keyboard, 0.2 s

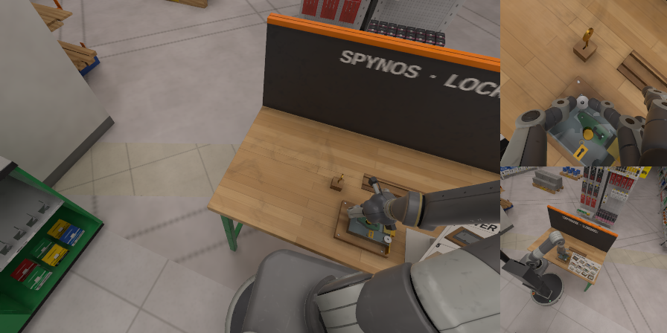R 401 805 335, -7 91 41, 96 -5 29, 19, tips 0 -24 176, 30 107 170, 0 18 178, -30 107 170. Base. Head 17 58. Camera 1735, 0 84 54, 100 0 0

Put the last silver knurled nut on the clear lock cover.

> z3 thumb 0 -4 1 index 0 2 -1 middle 0 5 1 ring 0 2 -1
